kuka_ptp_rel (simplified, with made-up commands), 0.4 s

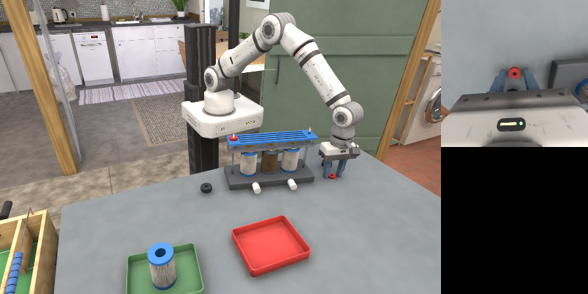R joints -12 47 83 0 50 30, 674 125 13, 0 0 -100, -31 -95 0, 39. Torso joints 494. Camera 1187 -577 583, -76 40 -51, 46 89 0

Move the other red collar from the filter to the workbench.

PTP_REL {A1 -0.06, A2 -0.49, A3 0.15, A4 0.00, A5 0.34, A6 0.06}
GRIP(40.8)
